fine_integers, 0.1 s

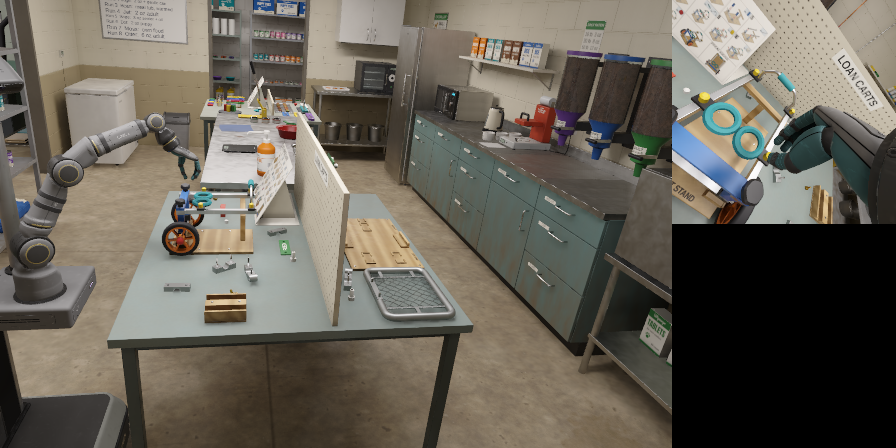R 514 226 287, 0 0 -100, 100 0 0, 12, tips 13 26 105, 18 51 105, 4 51 105. Base. Camera 699 -1488 831, 19 90 -38, 98 -17 8
51365,22602,28669,-22189,-22216,30,1172,1303,2644,10456,1763,5086,10545,357,5067,10517,0,0,0

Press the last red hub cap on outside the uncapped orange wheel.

55861,22072,27213,-22156,-22276,-21,243,1301,3147,10457,1763,4534,10546,357,4564,10518,-5,-1,-1
